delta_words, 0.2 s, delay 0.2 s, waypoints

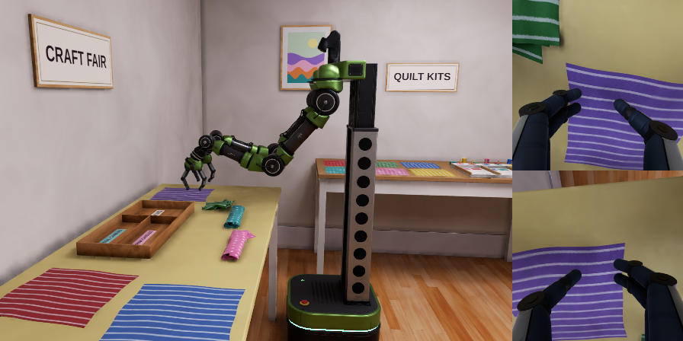R -282 464 2254, 0 100 0, 99 0 -10, 46, tips 0 -32 145, 12 31 146, -12 31 146. L -305 463 2046, 0 100 0, -100 0 3, 46, tips 0 32 146, 12 -31 147, -12 -31 146. Base. Camera 1326, 0 18 98, 100 -1 0

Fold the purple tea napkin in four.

R left 56 down 14 away 3 cw 1 tipleft 1 close 1t500500500i500499500m500500500 L left 50 down 14 away 4 tipaway 0 open 1t500500500i500500500m500500501 B500500500
